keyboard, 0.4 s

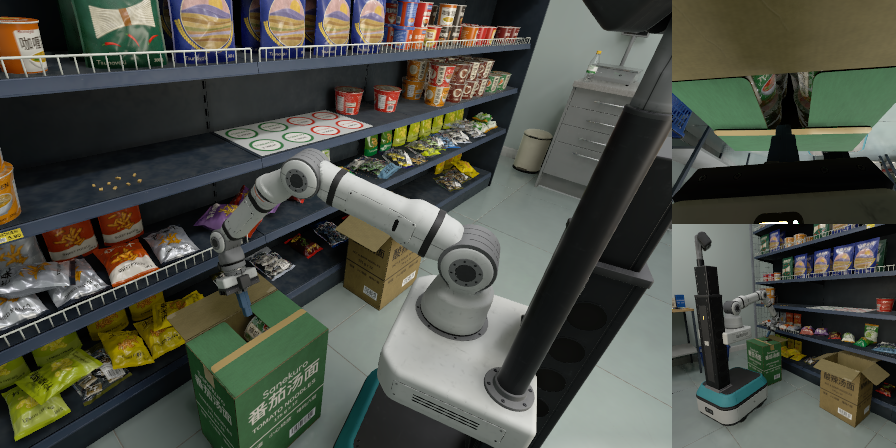R -200 818 808, 32 85 -41, 70 9 71, 0. Base. Camera 1330, 4 52 85, 100 -8 0

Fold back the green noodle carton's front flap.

> d1 f8 s8 i3 q1 l2
